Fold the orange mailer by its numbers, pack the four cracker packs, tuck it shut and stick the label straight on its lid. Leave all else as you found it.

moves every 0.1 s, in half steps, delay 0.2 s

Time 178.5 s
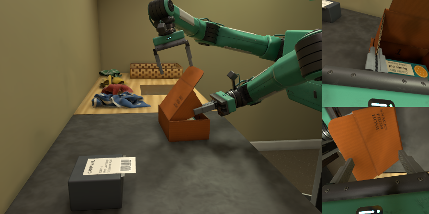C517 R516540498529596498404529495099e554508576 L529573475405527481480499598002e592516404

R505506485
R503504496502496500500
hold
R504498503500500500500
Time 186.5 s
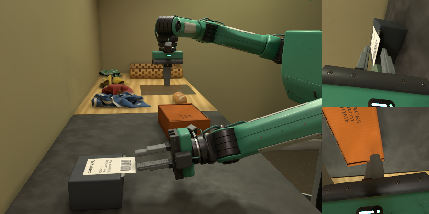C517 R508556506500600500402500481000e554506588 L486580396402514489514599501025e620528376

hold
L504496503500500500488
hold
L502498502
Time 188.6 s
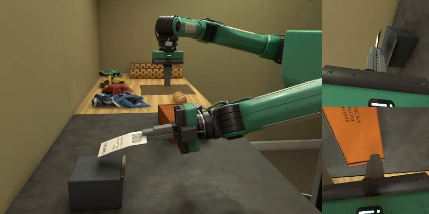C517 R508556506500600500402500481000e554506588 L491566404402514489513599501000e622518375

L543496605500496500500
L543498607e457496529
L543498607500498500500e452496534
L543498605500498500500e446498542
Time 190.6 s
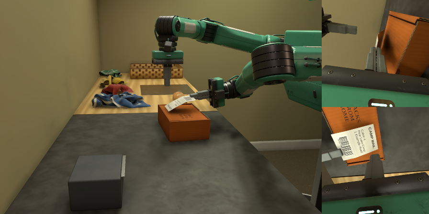C517 R508556507500600500402500481000e554506587 L529569509403514480514599502000e576526435

hold
hold
hold
L500500498
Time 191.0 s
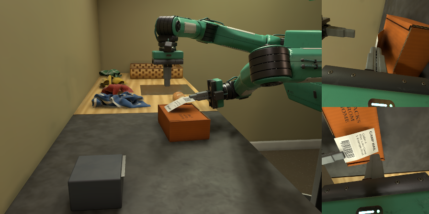C517 R508556507500600500402500481000e554506587 L529570510403514480514599502000e575526436

L501500496
hold
hold
hold
R505522495 L504506501
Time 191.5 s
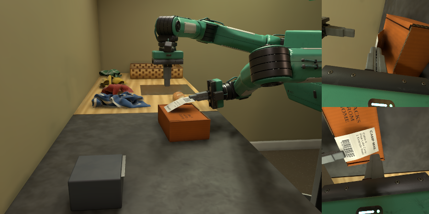C517 R508556507500600500402500481000e554506588 L529570510403514480514599502000e576527436

R508548491 L506514501
R511574486500498500500 L506518501
R511582486e492540488 L506516501
R508572489e495530491 L506516501
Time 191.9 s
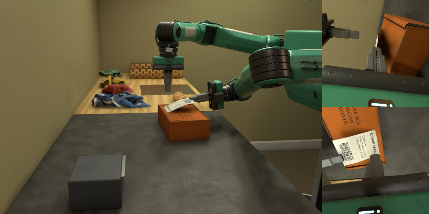C517 R508563505500600500402500481000e554508587 L529572510403514480514599502000e575528436

R505550497500500502500e496526497 L506516501
R504534499e496524497
R504528501e497520495
R502516500
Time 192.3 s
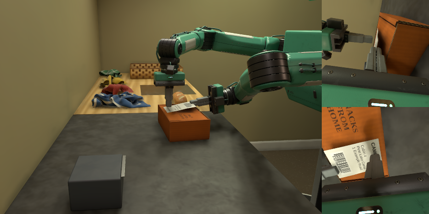C517 R509577503500600500402500480000e553515586 L530576510403514480514599502000e575530437

L502498500500500500510
L502500500500500500507
hold
hold
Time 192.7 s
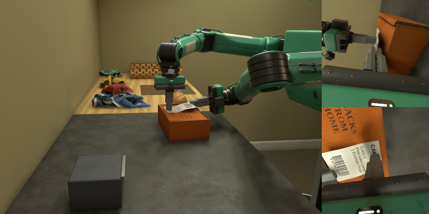C517 R510579504499600500402499480000e552516587 L530576510403514480514599502009e575531437

L502498500500500500505
hold
hold
hold
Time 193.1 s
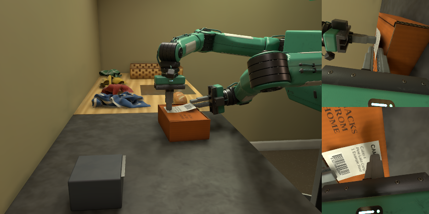C517 R510579504499600500402499480000e552516587 L530576510403514480514599502009e575531437

L504498501
L522496504
L541496507500500500508
L550498506
L542504501500500500522e498506510
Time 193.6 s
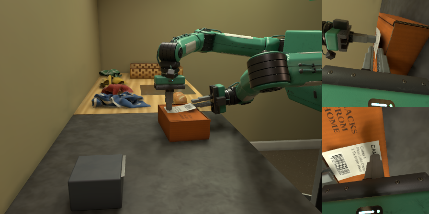C517 R510579504499600500402499480000e552516587 L533576511403514480514599502009e575531437

L524514492
L500520486
L486518486
L484508489
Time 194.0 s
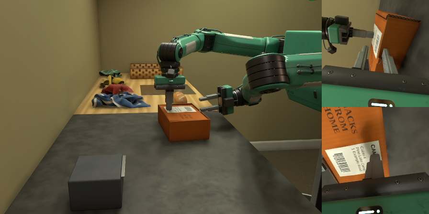C517 R510579504499600500402499480000e552517586 L540578511403514480514599502032e575532439

L489500494
L496498497500500500503
hold
hold
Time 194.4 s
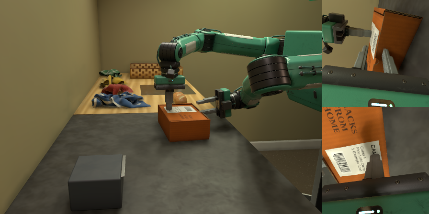C517 R510579504499600500402499480000e552517587 L537580509403514480514599502032e575533437

L500500500
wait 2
R512504502
R524504504
R537506506
R543506507
